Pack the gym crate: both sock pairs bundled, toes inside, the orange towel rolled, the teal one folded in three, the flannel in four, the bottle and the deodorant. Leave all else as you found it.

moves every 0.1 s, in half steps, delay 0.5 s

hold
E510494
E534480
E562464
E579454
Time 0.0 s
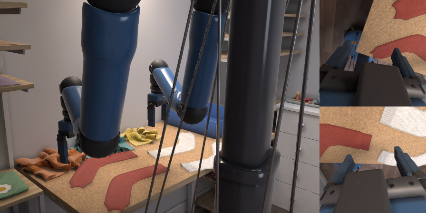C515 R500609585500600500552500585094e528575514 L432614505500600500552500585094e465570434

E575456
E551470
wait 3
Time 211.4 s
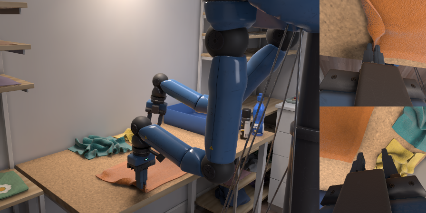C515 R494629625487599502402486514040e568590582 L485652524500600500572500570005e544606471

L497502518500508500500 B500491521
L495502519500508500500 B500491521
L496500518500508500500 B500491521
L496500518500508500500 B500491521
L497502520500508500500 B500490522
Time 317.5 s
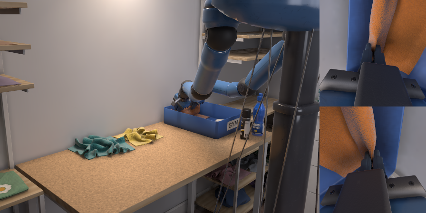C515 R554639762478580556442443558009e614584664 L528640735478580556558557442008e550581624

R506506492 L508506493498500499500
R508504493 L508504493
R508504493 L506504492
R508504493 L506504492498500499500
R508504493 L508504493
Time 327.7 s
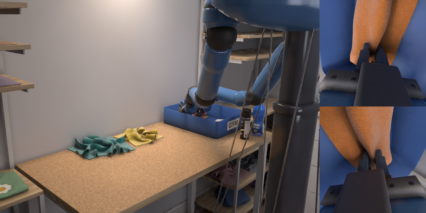C515 R563648753475578558443440556018e623594654 L537648727477582552560555441018e554587618

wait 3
R508492493 L509490491500500500503
R514480485500500500505 L517480484500500500506
R520468477 L521470479
R523458476498500499510 L524458478500500500511
R520450481497500496500 L520450481
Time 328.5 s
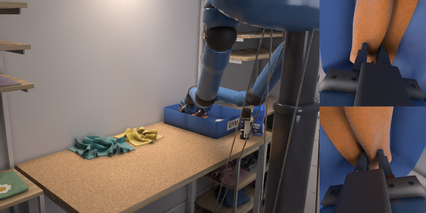C515 R563648753475577558443440556026e623595653 L537647727477582552560555441026e554587617

R513444486495500496515 L513444486500500500504
R510442489494500495500 L509440491
R508440493495500493505 L509440491498500499505
R509440491496500494500 L512442490
R510442489495500496503 L511444487498500499503
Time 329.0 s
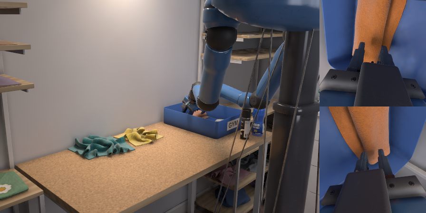C515 R567640748476578558443440556032e627598649 L542639722477582552560555441037e556591612

R511448483 L509448482
R511454478497500496503 L507452477498498499503
R508458470 L503458466496498500500
R502458463498500499503 L498460459496498500503
R500462458496500498500 L493462450496498500500
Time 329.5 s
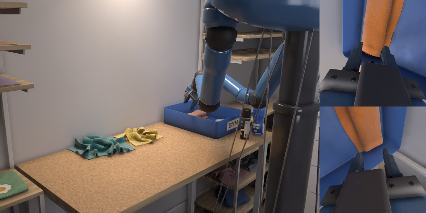C515 R570623745480581554440446559049e626597650 L545623719477582552560554441049e557592611

R498464454 L491464446
R497472461499500497500 L491472454496500498500
R501482471 L493482468
R501492485498500499500 L497492483497498501500
hold
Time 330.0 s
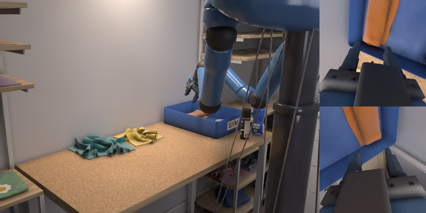C515 R572611738481583552439448560055e626597649 L546611711477584549561552440055e558593609

hold
hold
R497506512 L498506513502502501500
R495516524502500501500 L499514529504502502500
R494526539 L498526546505500503500
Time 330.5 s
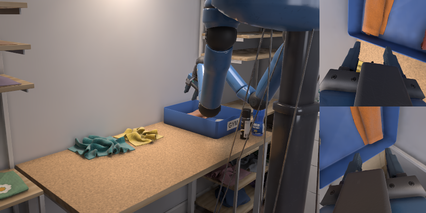C515 R572606730482584551438450561055e625598646 L544606701477585547561550439055e557596604

R492536547501500503500 L500534555505500503500
R492540547503500504500 L500540555505502503500
R492542543503500504497 L500542551507502504500
R491544536 L497542543507502504500
R491544531504500502500 L497544534507502504500
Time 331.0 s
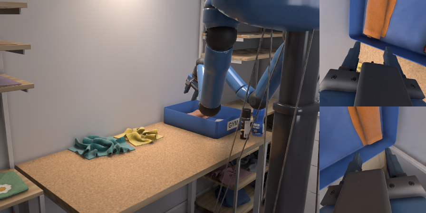C515 R571608733482584552438450560055e625598647 L544608706476584549561552440055e557595606

R492546525 L496546527507502504500
R493550519503500504500 L494548522507502504500
R491552514505500504500 L492550516506500505500
R490554511505500504500 L490554511505500504500
R490556506503500504500 L492556507505500503500
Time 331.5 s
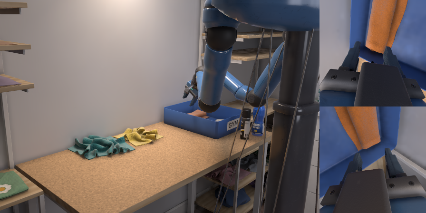C515 R569620745480583553439448560052e624596652 L543619719474581553558557442055e558592611

R493556505503500504500 L494556504505500504500
R494546504503500504500 L496548503503500504500
R497534501504500502500 L499534502
R500518500 L500518500502500501500
hold
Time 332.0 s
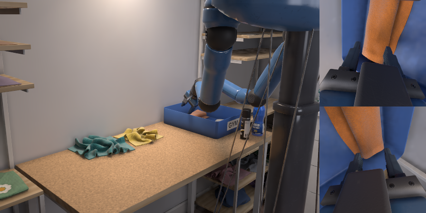C515 R566634750478580555441444558052e624596652 L541634725472577558556562445055e557592611

hold
hold
hold
hold
R500502500 L500502500
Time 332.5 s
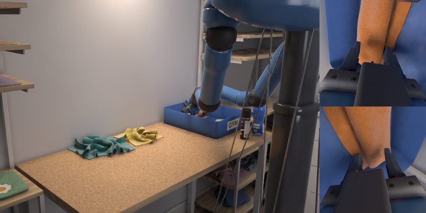C515 R565644751477579557442442557052e625596651 L540644725470575559554565446055e557592611

R500506500 L500506500
R500508500 L498508499
R500508500 L498508499
R500508500 L500508500
R500508500501500503500 L500508500498500499500
R500508500 L500508500
R500508500500500500500 L500508500
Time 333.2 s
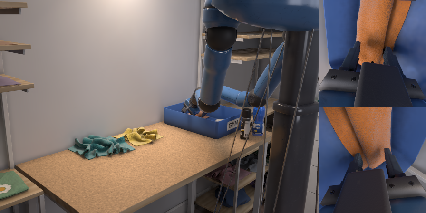C515 R565645751477579557442442557052e625596652 L540644725470575559554565446055e557592611

hold
hold
hold
hold
R500502500 L500502500
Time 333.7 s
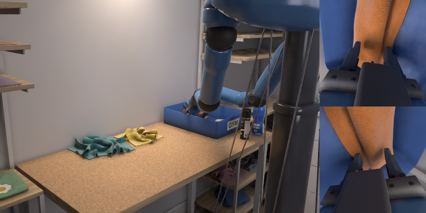C515 R565647751476578557443441557052e625596652 L540647725470575559555564446055e557591612

R500504500
R500504500 L500502500
R501504498 L500504500
R501506498 L500504500502500501500
L500504500
R500506500498500499500
L500506500
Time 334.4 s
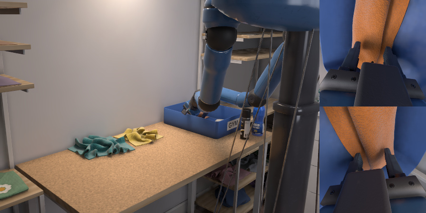C515 R565648751476578557443441557052e625596652 L540647725470575559555564446054e557591612

hold
hold
R496506503 L498504504
R495504506502500501500 L495504506
R491504509 L491504509
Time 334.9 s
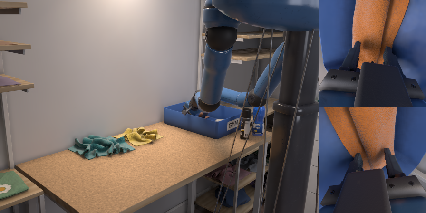C515 R565648751476578557443441557052e625596652 L540647725470574560554565446054e557591612

R488504512503500504500 L488504512502498501500
R487504514503500504500 L485504513
R487502514503500504503 L485504513
R487502514505500504500 L485504513501500503500
R487502514 L487504514
R487502514504502502500 L487502514
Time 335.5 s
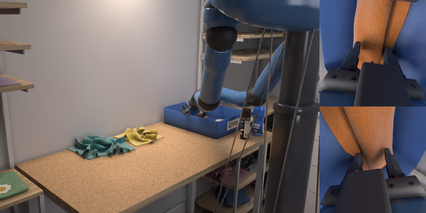C515 R564648752476578558443440556052e624595653 L539647727470574560554565447054e557590613

R487502514505500504500 L485502513502500501500
R489504514505500504500 L485504513
R489504514 L487502514502500501500
R487504514503500504500 L487502514
R487504514503500504500 L485504513501500503500
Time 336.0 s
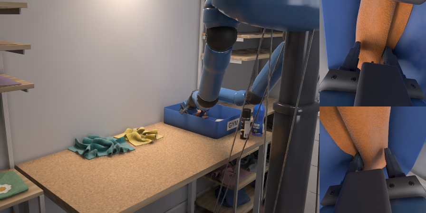C515 R561648756473575560445437555054e622593655 L536647730468573560553566448054e556588616

R489504513503500504500 L485502513
R489504513503500504500 L487502514502500501500
R490504511504500502500 L488504512502500501500
R493504510504500502500 L491502509
L496504505502500501500
